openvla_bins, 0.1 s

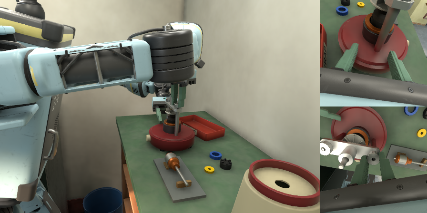R 62 -14 792, -3 95 30, 67 24 -71, 22. L 36 57 933, 14 70 -70, -98 2 -17, 60. Base. Camera 399, 3 -95 -30

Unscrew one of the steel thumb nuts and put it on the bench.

128 128 128 129 107 121 0 128 128 128 128 128 128 139 128 128 128
